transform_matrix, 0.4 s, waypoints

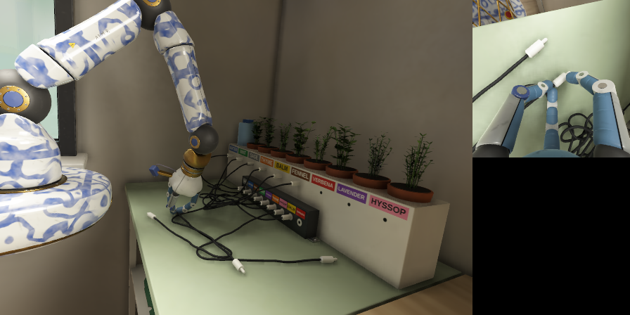R 400 71 24, -14 46 -88, 75 63 21, 18, tips 0 -6 146, 31 18 147, -8 7 146. Base. Camera 214 -677 321, 44 88 -17, 90 -43 8
matrix: -0.650 0.747 -0.139 0.400 0.626 0.630 0.459 0.071 0.431 0.212 -0.877 0.024; gripper: 0.018; thumb: 0.000 -0.006 0.146; index: 0.031 0.018 0.147; middle: -0.008 0.007 0.146
base: 0.000 0.000 0.000

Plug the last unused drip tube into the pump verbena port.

matrix: -0.543 0.832 0.115 0.449 0.642 0.323 0.695 0.035 0.541 0.452 -0.709 0.111; gripper: 0.003; thumb: 0.000 0.000 0.143; middle: -0.003 0.001 0.143
